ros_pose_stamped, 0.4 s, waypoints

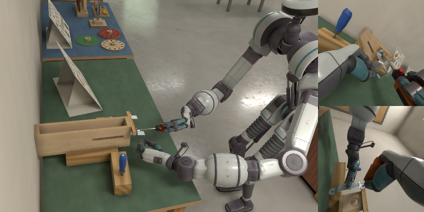R 760 195 972, 97 15 -18, -4 86 51, 36, tips 27 30 154, 30 87 155, 5 85 154. L 853 214 895, 11 -96 -25, -99 -10 -2, 2, tips 22 -47 153, 29 -69 155, 6 -69 154. Base. Camera 1146 1197 1888, -26 -76 -60, -97 23 13
right_pose: {position: {x: 0.7601, y: 0.1948, z: 0.9724}, orientation: {x: 0.149, y: 0.752, z: 0.218, w: 0.604}}
right_gripper: {position: 0.0355}
right_thumb: {thumb_x: 0.0268, thumb_y: 0.0305, thumb_z: 0.1536}
right_index: {index_x: 0.0303, index_y: 0.0873, index_z: 0.1549}
right_middle: {middle_x: 0.0053, middle_y: 0.0854, middle_z: 0.1539}
left_pose: {position: {x: 0.8531, y: 0.2135, z: 0.8948}, orientation: {x: 0.582, y: -0.534, z: 0.461, w: 0.404}}
left_gripper: {position: 0.0015}
left_thumb: {thumb_x: 0.0217, thumb_y: -0.0468, thumb_z: 0.1528}
left_index: {index_x: 0.0288, index_y: -0.0687, index_z: 0.1548}
left_middle: {middle_x: 0.0058, middle_y: -0.0687, middle_z: 0.1541}
base: {forward: 0.0000, left: 0.0000, turn_left: 0.000}

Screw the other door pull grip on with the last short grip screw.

right_pose: {position: {x: 0.7593, y: 0.1951, z: 0.9722}, orientation: {x: 0.152, y: 0.753, z: 0.215, w: 0.603}}
right_gripper: {position: 0.0203}
right_thumb: {thumb_x: 0.0273, thumb_y: 0.0574, thumb_z: 0.1456}
right_index: {index_x: 0.0296, index_y: 0.0693, index_z: 0.1503}
right_middle: {middle_x: 0.0052, middle_y: 0.0786, middle_z: 0.1513}
left_pose: {position: {x: 0.8539, y: 0.2135, z: 0.8942}, orientation: {x: 0.583, y: -0.534, z: 0.461, w: 0.404}}
left_gripper: {position: 0.0000}
left_thumb: {thumb_x: 0.0240, thumb_y: -0.0693, thumb_z: 0.1441}
left_index: {index_x: 0.0289, index_y: -0.0528, index_z: 0.1486}
left_middle: {middle_x: 0.0060, middle_y: -0.0613, middle_z: 0.1507}
base: {forward: 0.0002, left: 0.0000, turn_left: 0.000}
